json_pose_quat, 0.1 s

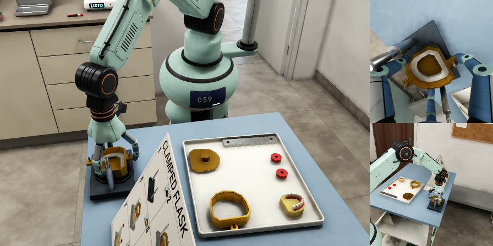R 439 -381 64, -1 1 -100, 88 47 -1, 97, tips 0 -57 147, 52 29 147, -46 26 146. Base. Camera 1155 -324 693, -79 17 -59, 21 98 -1
{"arm": {"position": [0.439, -0.381, 0.064], "rotation": [0.007, -0.516, -0.856, 0.001], "gripper": 0.097, "thumb": [0.000, -0.057, 0.147], "index": [0.052, 0.029, 0.147], "middle": [-0.046, 0.026, 0.146]}, "base": [0.000, 0.000, 0.000]}

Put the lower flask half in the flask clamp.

{"arm": {"position": [0.441, -0.380, 0.067], "rotation": [0.003, -0.513, -0.859, 0.001], "gripper": 0.082, "thumb": [0.000, -0.029, 0.143], "index": [0.015, 0.009, 0.141], "middle": [-0.010, 0.005, 0.135]}}
